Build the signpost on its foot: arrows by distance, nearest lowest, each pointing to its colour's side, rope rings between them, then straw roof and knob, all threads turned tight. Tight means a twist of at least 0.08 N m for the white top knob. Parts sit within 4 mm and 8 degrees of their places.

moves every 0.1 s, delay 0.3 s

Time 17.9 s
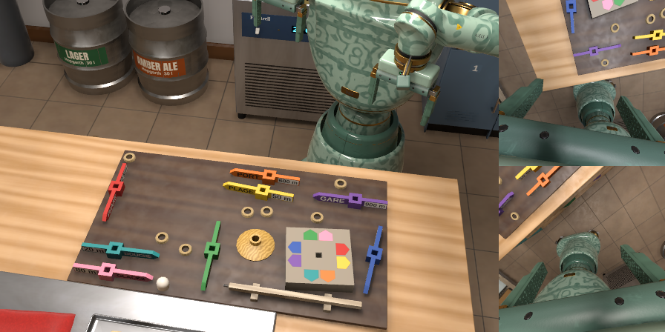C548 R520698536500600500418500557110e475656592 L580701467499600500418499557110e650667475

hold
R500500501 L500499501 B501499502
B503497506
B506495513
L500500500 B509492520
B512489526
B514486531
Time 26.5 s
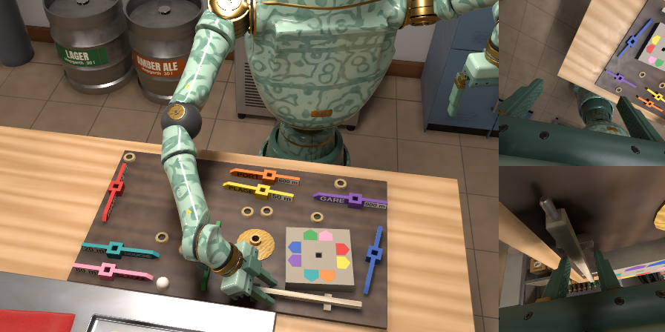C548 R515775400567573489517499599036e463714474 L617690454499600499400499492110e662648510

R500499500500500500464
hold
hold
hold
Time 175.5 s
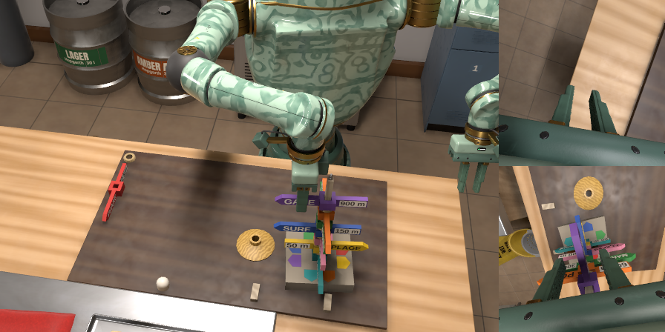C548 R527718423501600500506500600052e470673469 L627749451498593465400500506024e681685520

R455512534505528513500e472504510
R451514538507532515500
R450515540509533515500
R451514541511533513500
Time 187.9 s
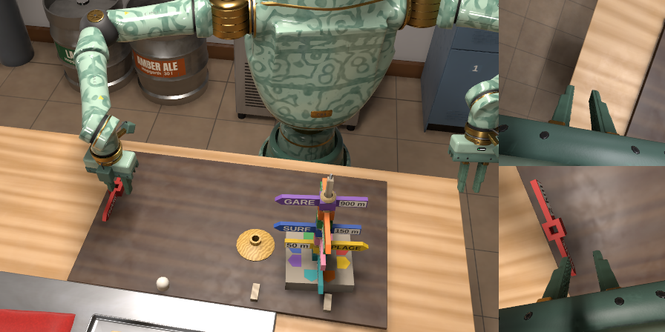C548 R420763464501600504598500481034e412690534 L627749451498593464400500506024e681685520

hold
hold
R501499500
hold
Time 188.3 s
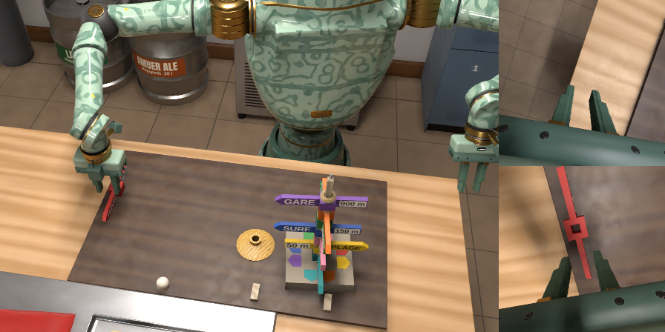C548 R414766466500600500599500486034e411691537 L627749451498593464400500506024e681685520

hold
R501506500
R501513501
R501519501500499500500
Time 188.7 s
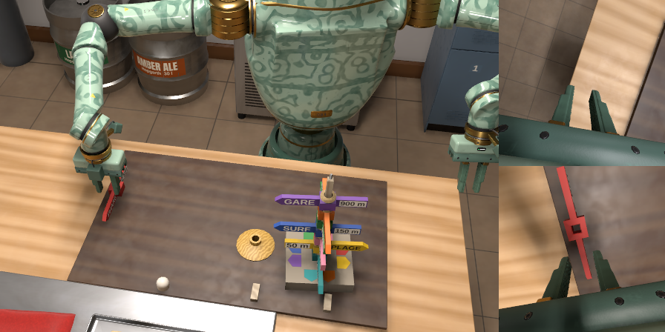C548 R414766466500600500599500486034e411691537 L627749451498593464400500506024e681685520

R501522501
R500518501
R500512501
R500505500
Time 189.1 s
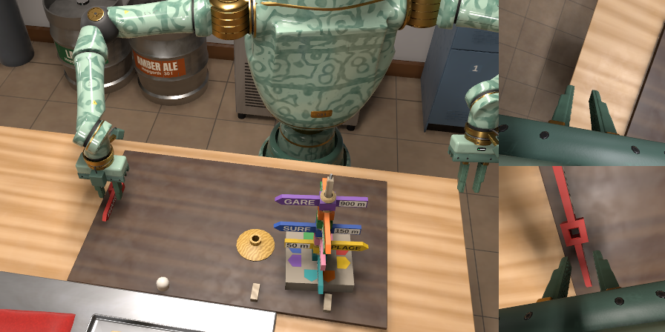C548 R415772466500600500599500487034e412691535 L627749451498593464400500506024e681685520

R500501500
hold
hold
R500499501500500501466
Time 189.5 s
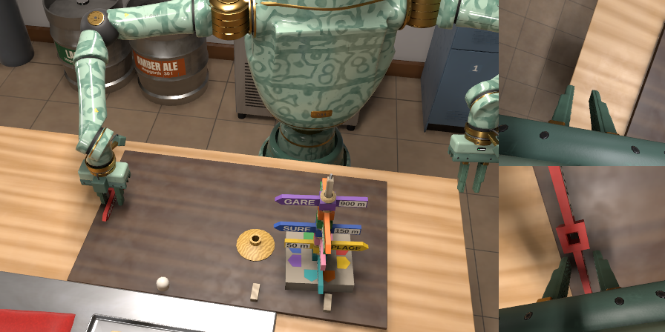C548 R415777466500600500599500487034e412691533 L627749451498593464400500506024e681685520

hold
R500500500500500500500
R500500500
R500496500
R500490500
R503480500500499500500
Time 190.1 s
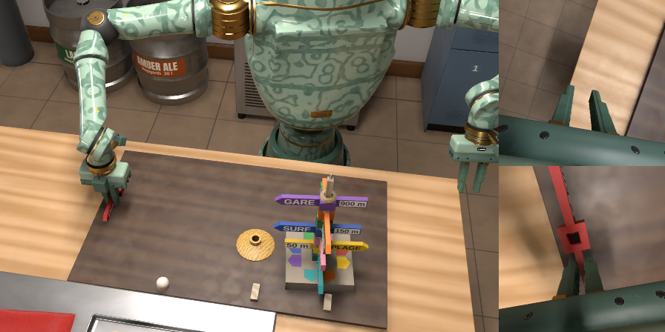C548 R415777466500600500599500487009e412691533 L627749451498593464400500506024e681685520

R507468500500497500500
R518463498500491500500
R532466495500485500500
R543469493501480500500
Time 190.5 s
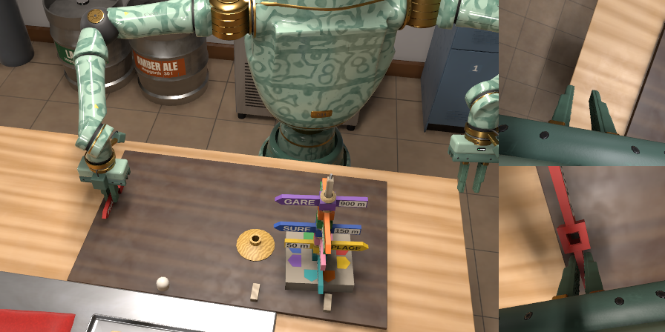C548 R416771466500600500599500488009e411691536 L627749451498593465400500506024e681685520

R548470492501477500500
R549470493501476499500
R550469493500476499500
R550469492500476499500e506493471
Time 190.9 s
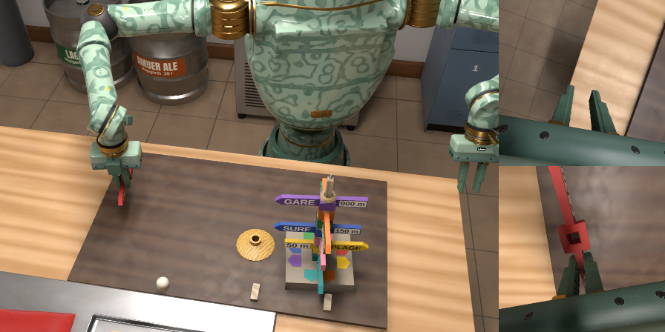C548 R428758464499600499600501508009e412690535 L627749451498593464400500506024e681685520

R550469492501476500500e508489467
R550470493501476500500e510486465
R550470492500476500500e514485464
R550469492500477499500e518483462
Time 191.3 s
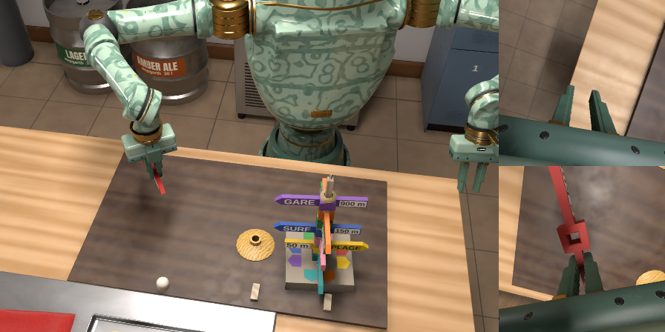C548 R452742460499600500588501547009e414687521 L627748451498593465400500506024e680685520

R550469493500477499500
R549469493500476499500
R549469492500476499500
R550470491501478500500
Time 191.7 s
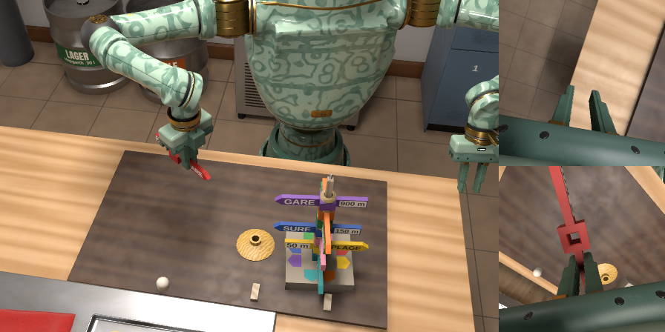C548 R471731457499600500569501572009e419681509 L627749451498593464400500506024e681685519

R550471489500480500500
R550473485500482499500
R549475482500485499500
R549477478500488499500
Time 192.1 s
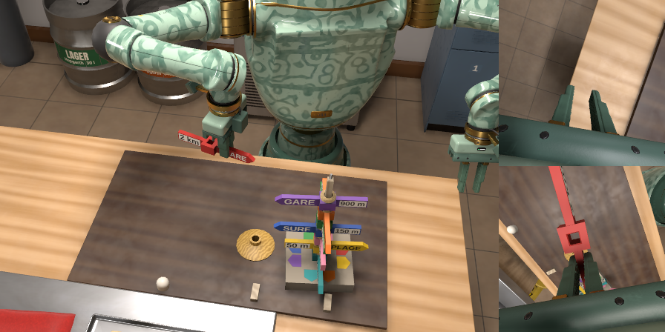C548 R495716453499600500537500593009e436670489 L627749451498593464400500506024e681685520

R548478475499491500500
R547480472499493500500
R547482470499495499500
R546483469499497499500
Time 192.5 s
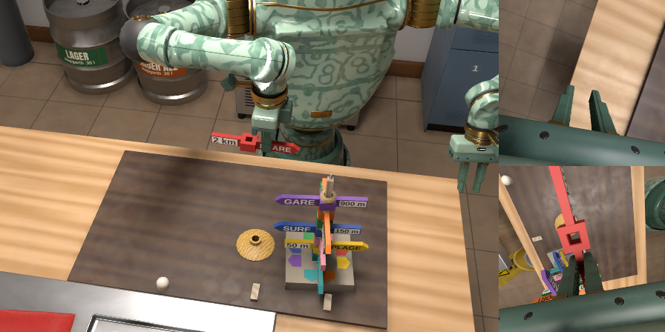C548 R514707446499600501518499598009e451663480 L627749451498593465400500506024e681685519

R545483468499498500500
R542486469499498500500
R536493473
R525501481498499499500
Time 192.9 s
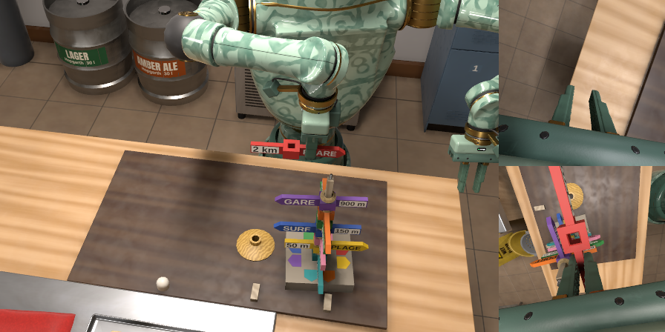C548 R537698432499600501508499600009e483656472 L627749451498593465400500506024e681685519

R512508490
R502510495
hold
hold
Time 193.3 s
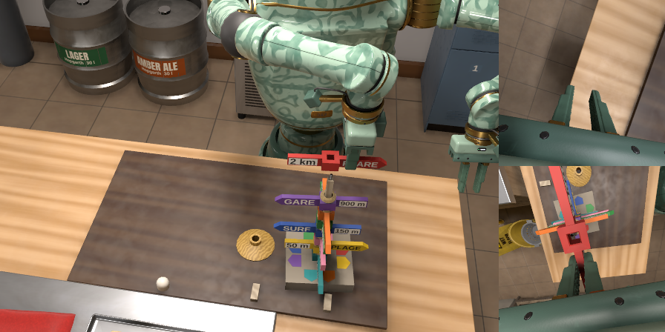C548 R551696423500600501506499600009e500656472 L628749451498593465400500506024e681685519

hold
hold
R498503501
R498506501
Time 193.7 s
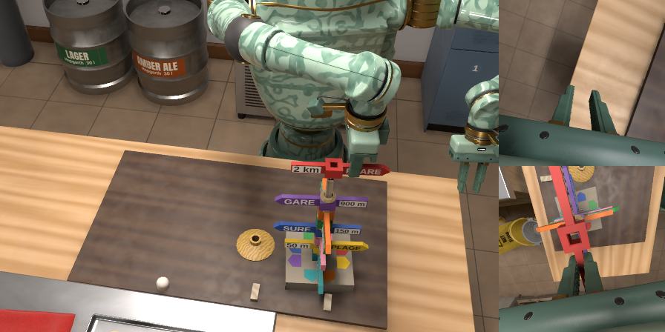C548 R552698422500600500506500600009e501658472 L627749451498593464400500506024e681685520

R499509501
R499510500
R499511500
R499511501
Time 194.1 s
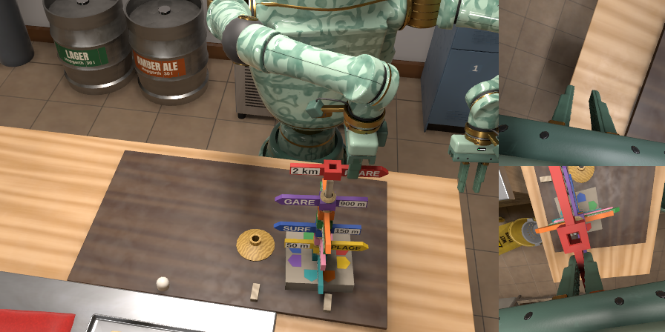C548 R551701422500600500506500600009e499659471 L627749451498593465400500506024e681685520

R500516501
R500520500
R500520500
R499516500
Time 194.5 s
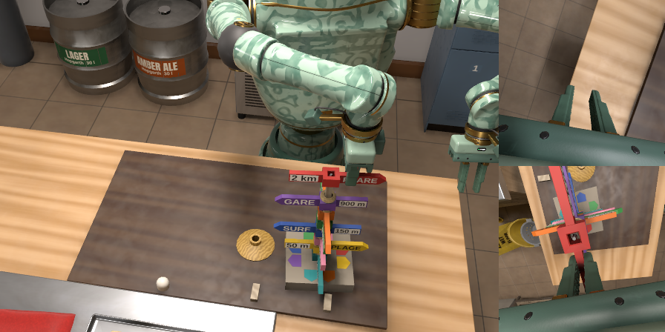C548 R551707422500600500506500600009e497662470 L627749451498593464400500506024e681685520

R499511501
R500508501
hold
R500500501500501500515
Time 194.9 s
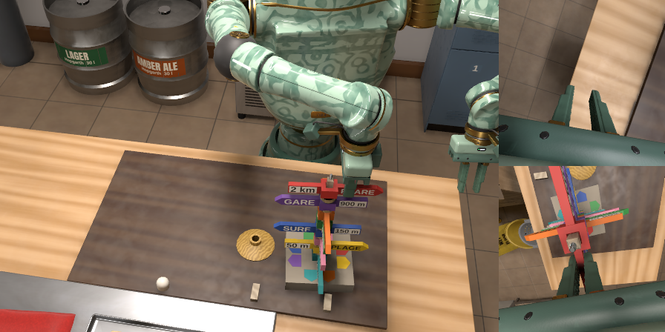C548 R551714421500600500506500600009e495666468 L627749451498593465400500506024e681685520

hold
hold
hold
hold
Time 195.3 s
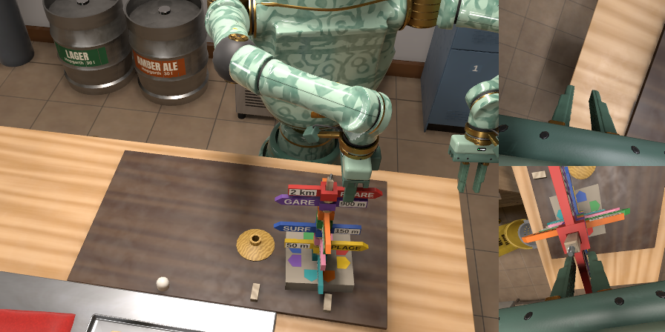C548 R551715422500600500507500600024e495667468 L627749451498593464400500506024e681685520

hold
R503494500
R507487501499499500526
R511478505
R510474510500498501500
R501483523500497502500
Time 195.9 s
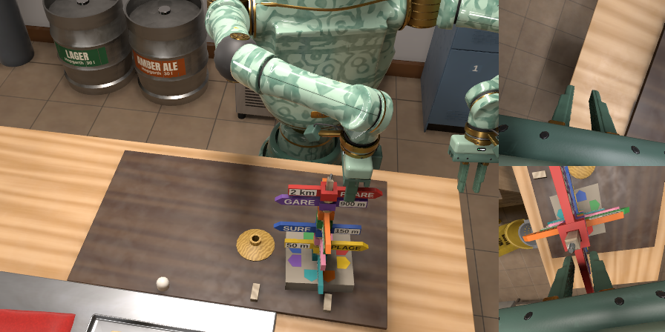C548 R552713422500600500506500600038e497665469 L627749451498593465400500506024e681685520

R489496535500495502500
R479504546500493502500
R474509551501491503500e454502500
R470517548501488504500
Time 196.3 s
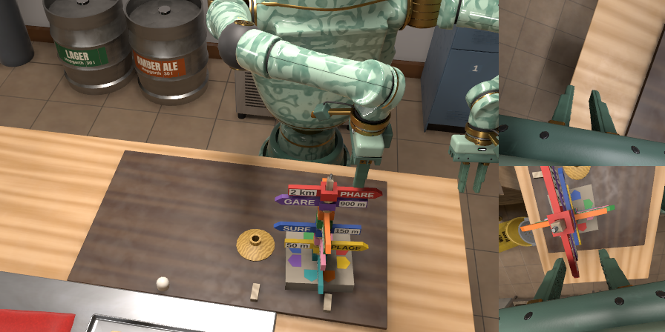C548 R554706429498600499503501600050e497661470 L628749451498593465400500506024e681685520

R467525541500484505500
R463535525500481507500
R461542508499478508500
R462546492498477507500
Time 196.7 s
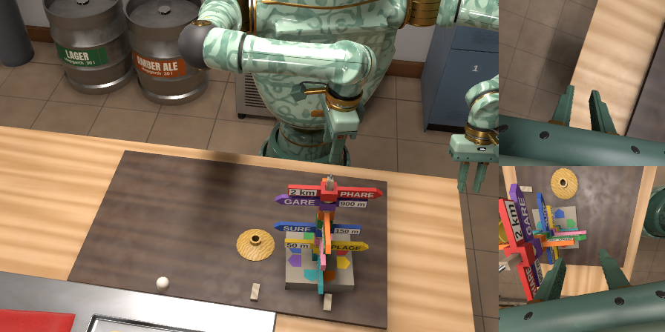C548 R543711449494600498487501599050e478661471 L627749451498593465400500506024e680685520

R465546482498478507500
R467546478497478507500
R469545477496478506500
R469544477496479506500
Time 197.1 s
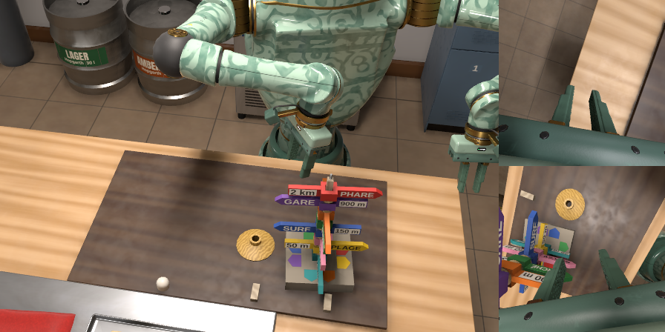C548 R525732448484598490452501588050e463668472 L627749451498593465400500506024e680685520

R470542478495479505500
R475536481495482504500
R480528484496486503500
R486519489497490502500
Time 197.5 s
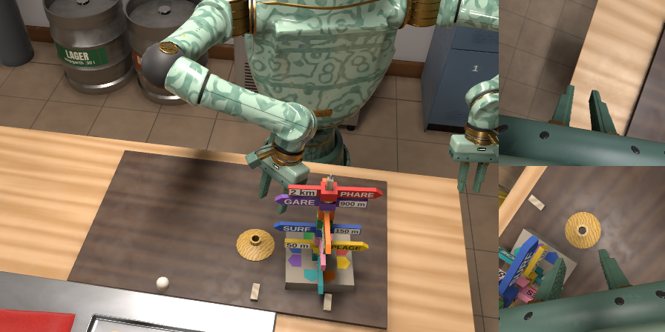C548 R513749439480596481429500571050e458674473 L627749451498593464400500506024e680685520

R492511494498494501500
R497505498
R499501500499499500500
hold
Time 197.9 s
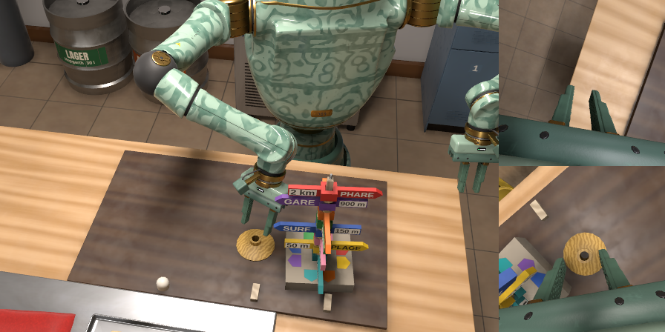C548 R505760433481594472417500556050e453680474 L627749451498593465400500506024e680685520

R500499500
hold
hold
hold
R501499500
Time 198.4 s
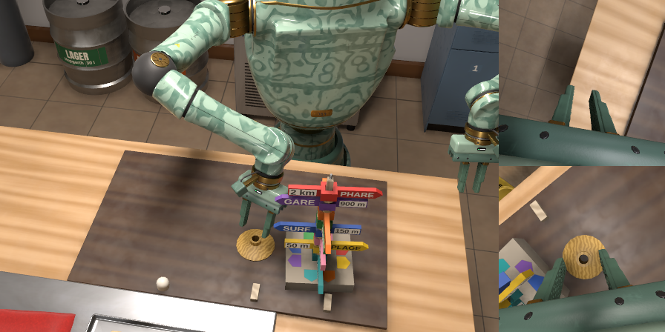C548 R505761433481594471416500554050e452681474 L627749451498593465400500506024e680685520

hold
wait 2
R500506501500501500500
R500513501
R500520501
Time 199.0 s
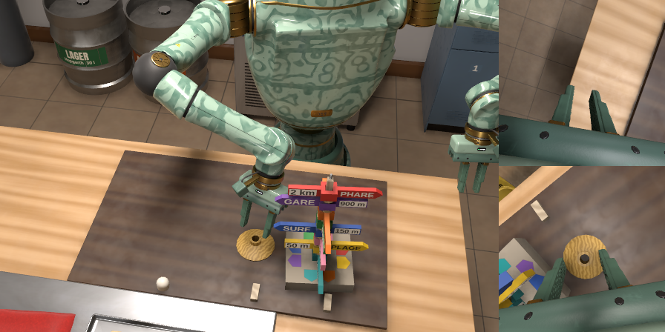C548 R505761433481594471416500554050e453681474 L627749451498593465400500506024e680685520

R500523501
R500519501
R500512501500500499500
R500506501
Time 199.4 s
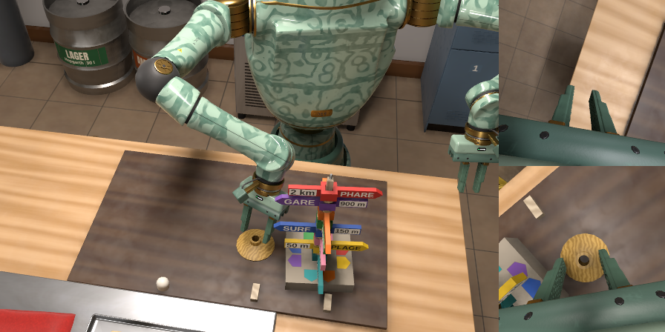C548 R505768433481594471417500555050e454684474 L627749451498593465400500506024e680685520

R500501500500500500500
hold
hold
R500500501500500500471
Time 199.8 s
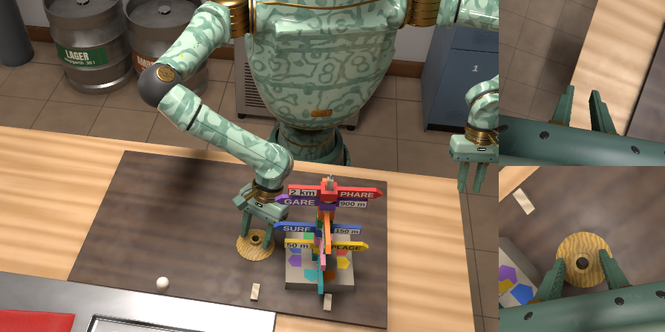C548 R505773433482594471417501555050e454688473 L627749451498593464400500506024e680685520

hold
hold
hold
R500498500
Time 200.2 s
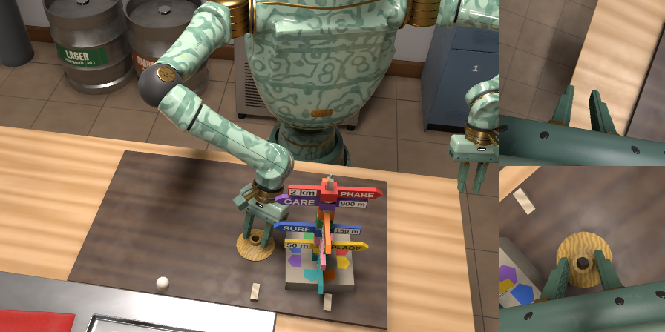C548 R505773433482594471417501555027e455688473 L627749451498593464400500506024e680685520

R500493500500500500493
R500485501500500500504
R501473503
R502462505
R505454511
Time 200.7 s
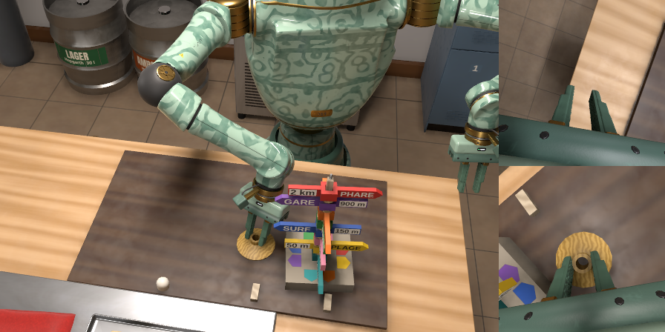C548 R505771433482594471417501555027e455687473 L627749451498593465400500506024e680685520

R509449517500499500500
R511448521e497472507
R512448523
R512448523501499500500
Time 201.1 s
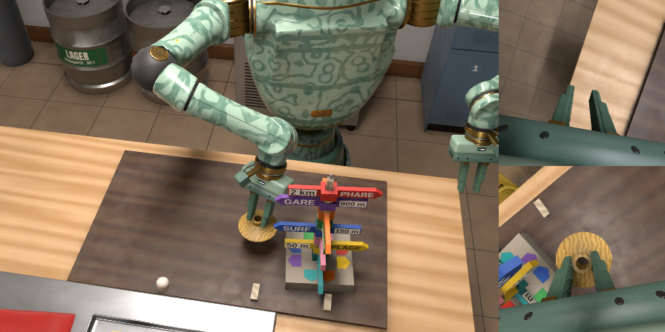C548 R507754436482594471417501555027e452678475 L627749451498593465400500506024e680685520

R512447523
R512447523
R513447521500499501500
R515447517501498501500
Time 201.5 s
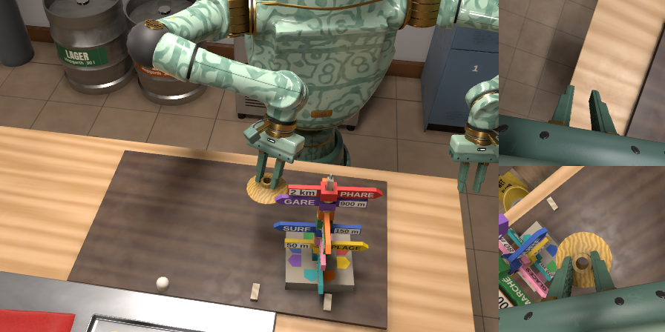C548 R512731446483594471415501553027e452665478 L627749451498593464400500506024e681685520

R518447510501497500500
R523449498500496500500
R526455484500494500500
R528468468500493500500
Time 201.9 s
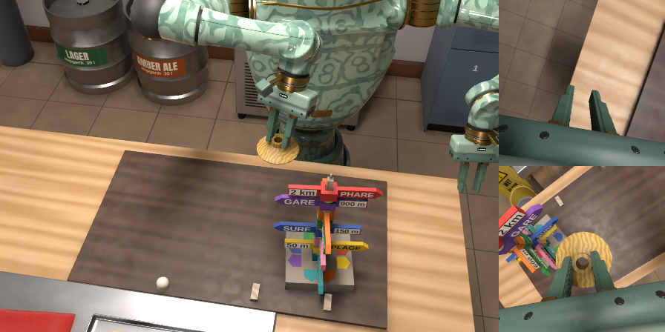C548 R518708454482594471414500552027e455652483 L627749451498593465400500506024e680685520

R528479457499492500500
R527488451499492500500
R525493450499492499500
R521500456499493499500
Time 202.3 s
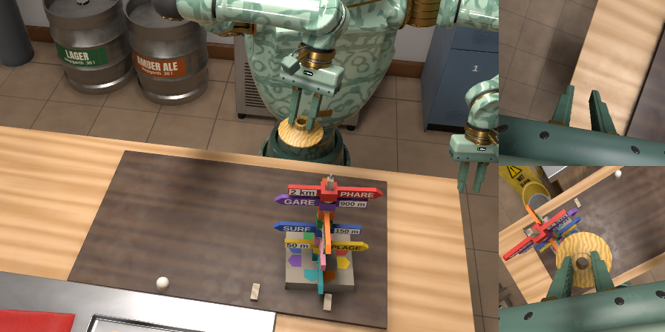C548 R529691445485594470410499544027e466642484 L627749451498593464400500506024e680685519

R516505465499495500500
R510510478498497500500
R504512491499498500500
R500509498
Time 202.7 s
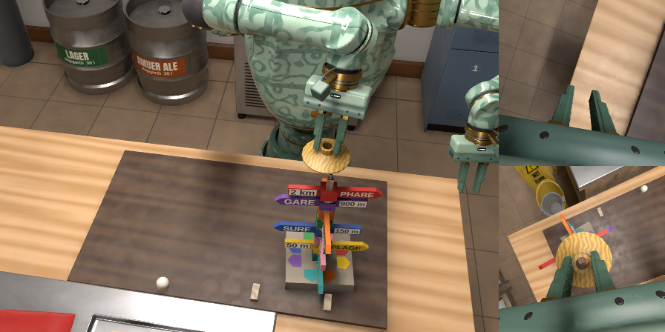C548 R540690423489594469406500533027e484645478 L627749451498593465400500506024e680685519

hold
hold
hold
hold
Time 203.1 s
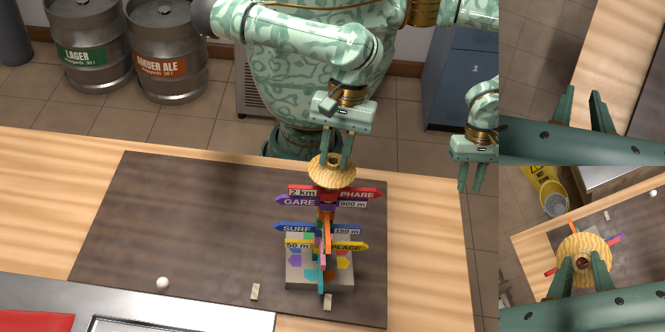C548 R541693421490594468405500531027e485647477 L627749451498593464400500506024e680685520

hold
R499500501
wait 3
R500502501
R500505501
R500508500
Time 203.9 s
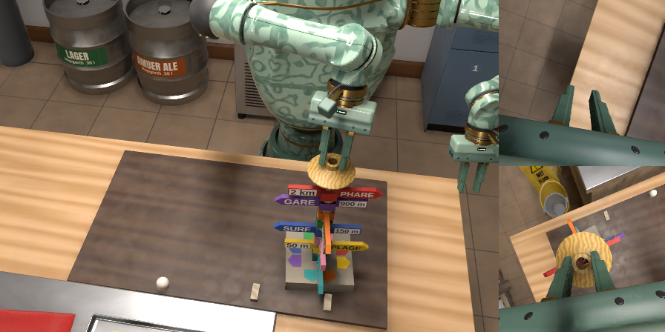C548 R541693421490594468405500531027e484647477 L627749451498593465400500506024e681685520

R500509500
R500510501
R500510501
R499510501
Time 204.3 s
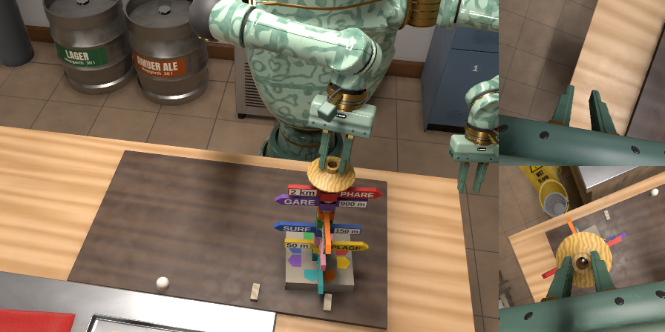C548 R541696421490594468405500531027e484648476 L627749451498593465400500506024e681685520

R499510500
R500510500
R500509501
R500508501
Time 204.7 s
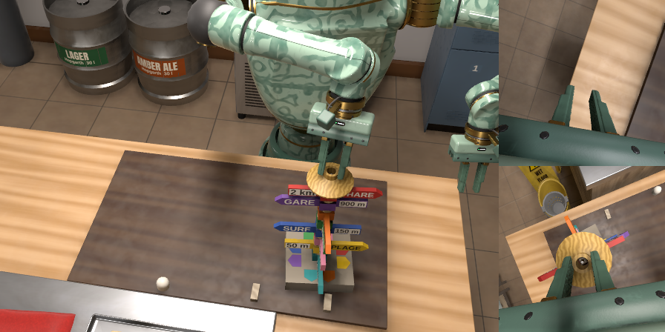C548 R541701421490594468405500531027e483650475 L627749451498593464400500506024e681685520

R500506501
R500503501
R500501501499500500513
hold
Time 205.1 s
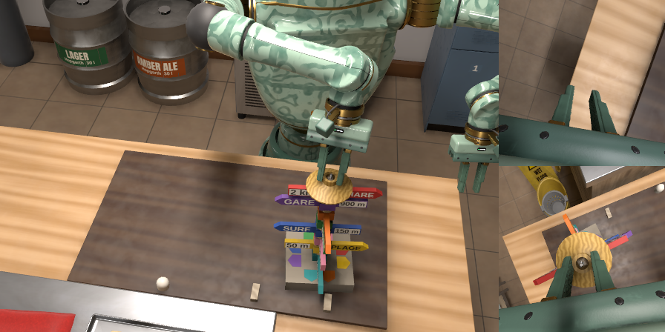C548 R541705421490594468405500531027e483652474 L627749451498593464400500506024e681685520

R500499501500500500500
R500499500
hold
hold
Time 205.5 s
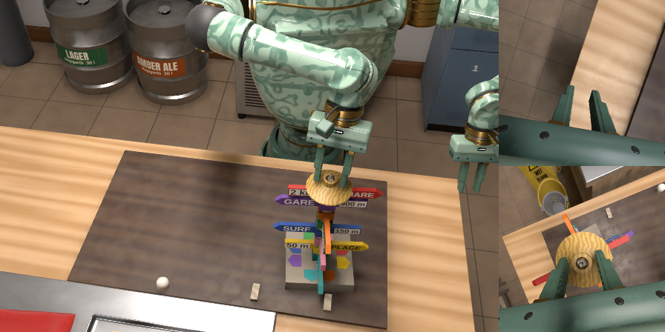C548 R541705421490594468405500531040e482653474 L627749451498593464400500506024e681685520

hold
R500493501
R499485501500500500510
R493476499
R485473498
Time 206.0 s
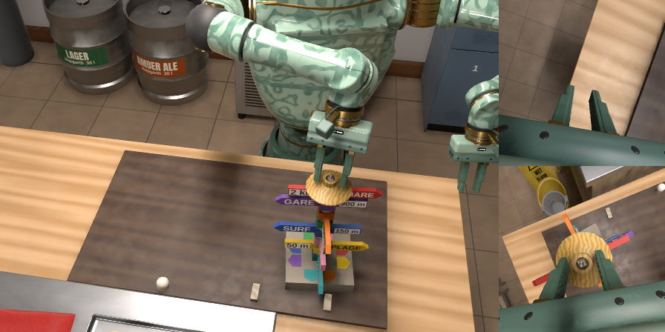C548 R541705421489594468405500531040e483652474 L627749451498593465400500506024e681685520

R473485496501501500500e480497505
R462502493501502499500
R455519492503504499500
R453530492504506499500
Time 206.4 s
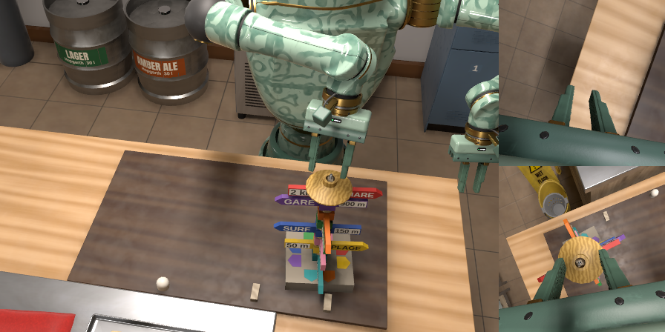C548 R538697421489594468405500531050e481648476 L627749451498593464400500506024e681685520

R455536493504508498500
R456539494505509498500
R456539494505509498500
R457540494505508498500
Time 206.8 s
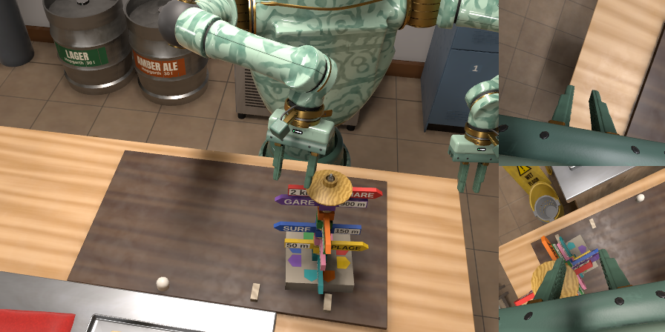C548 R517705417489596473408501538050e464656477 L627749451498593464400500506024e681685520

R458540494505508498500
R458540494505509497500
R457539494505509497500
R457539493504508497500
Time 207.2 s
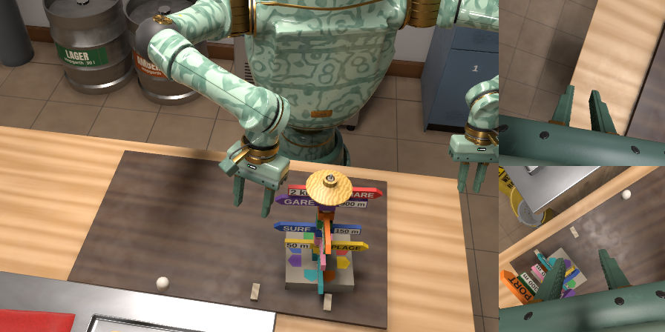C548 R501720414490598480413501549050e455663477 L627749451498593464400500506024e681685520

R458539493504508497500
R458540494504509497500
R458540494504509496500
R459539493504508496500
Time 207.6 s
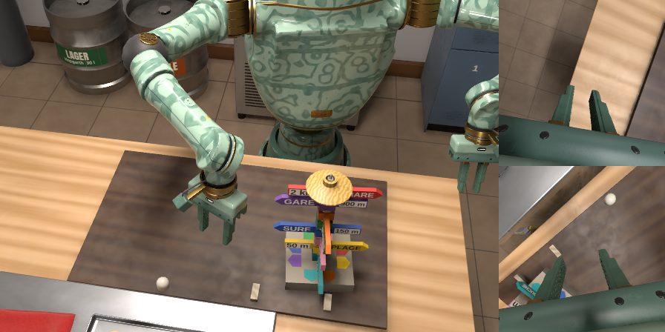C548 R482738411493599489420500559050e448674478 L627749451498593464400500506024e681685520

R463535494503507497500
R469529495502507498500
R478520496502505498500
R487512498501503499500
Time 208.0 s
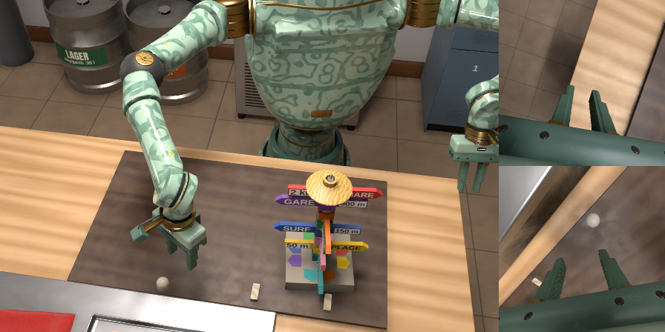C548 R464756408498600497428501569050e445685478 L627749451498593464400500506024e681685520

R494505499
R498501500
hold
hold
